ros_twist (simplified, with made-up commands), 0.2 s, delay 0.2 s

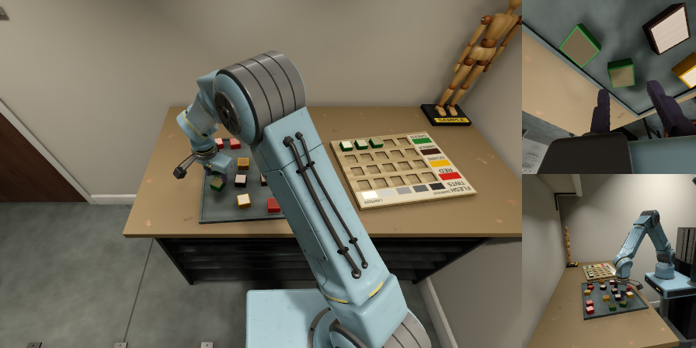R 507 328 70, 1 0 -100, -47 -88 -1, 46. Base. Camera 16 183 662, 63 -1 -78, -2 -100 0

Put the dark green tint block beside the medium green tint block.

twist: {linear: {x: -0.001, y: 0.001, z: -0.076}, angular: {x: 0.00, y: 0.00, z: 0.00}}
gripper: {position: 0.046}
cmd_vel: {linear: {x: 0.000, y: 0.000}, angular: {z: 0.00}}
